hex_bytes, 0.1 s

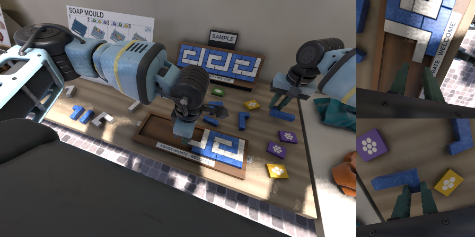R 370 409 367, 0 100 1, -92 0 39, 18. L 27 410 235, 0 100 1, -31 1 -95, 27. Base. Head 21 53. Camera 1327, 0 80 60, 100 0 0

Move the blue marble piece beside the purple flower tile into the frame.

8A38CB7B7800800800EA46D07DF7E58017FE726935800800800800800
